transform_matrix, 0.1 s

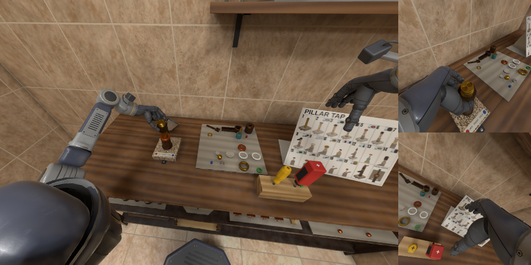R 532 -260 388, 0 0 -100, 100 0 0, 96, tips 15 -12 123, 21 106 124, 4 106 125, -13 107 122, -28 104 102. L 522 353 188, -11 -56 -82, -98 19 1, 26, tips 16 -18 124, 16 -74 125, 6 -44 63, -10 -42 56, -22 -42 51. Base. Head 18 44. Camera 112 26 615, 68 22 -70, 31 -95 0
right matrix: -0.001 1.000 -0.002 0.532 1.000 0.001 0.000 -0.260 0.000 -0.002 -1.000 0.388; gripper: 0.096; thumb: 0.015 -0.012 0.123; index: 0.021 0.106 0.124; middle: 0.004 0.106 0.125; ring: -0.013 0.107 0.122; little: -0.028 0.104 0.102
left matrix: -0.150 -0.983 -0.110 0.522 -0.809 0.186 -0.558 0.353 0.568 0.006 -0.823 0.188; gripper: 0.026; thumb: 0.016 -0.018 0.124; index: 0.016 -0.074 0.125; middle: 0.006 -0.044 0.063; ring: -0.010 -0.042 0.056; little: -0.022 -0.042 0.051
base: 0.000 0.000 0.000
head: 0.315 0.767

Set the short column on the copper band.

right matrix: -0.001 1.000 -0.001 0.532 1.000 0.001 0.001 -0.260 0.001 -0.001 -1.000 0.388
left matrix: -0.149 -0.983 -0.109 0.523 -0.809 0.184 -0.558 0.353 0.568 0.005 -0.823 0.159; gripper: 0.011; thumb: 0.018 -0.041 0.119; index: 0.018 -0.053 0.120; middle: 0.006 -0.044 0.062; little: -0.021 -0.041 0.051
